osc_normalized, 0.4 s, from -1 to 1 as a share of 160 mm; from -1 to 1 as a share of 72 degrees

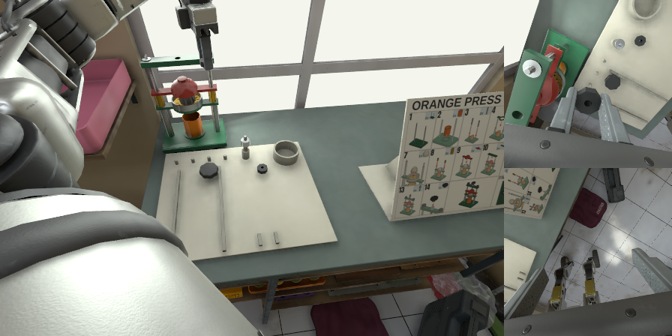R 505 -211 407, 0 0 -100, 0 -100 0, 110. L 454 511 294, 0 -1 -100, -44 -90 1, 29. Base. Head 41 48. Camera 99 52 540, 50 44 -74, 66 -75 0

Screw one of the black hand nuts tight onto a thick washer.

[0.000, 0.000, 0.000, 0.000, 0.000, 0.000, -1.00, 0.139, 0.227, 0.117, -0.001, 0.001, 0.204, 0.99, 0.000, 0.000, 0.000, 0.000, 0.000]
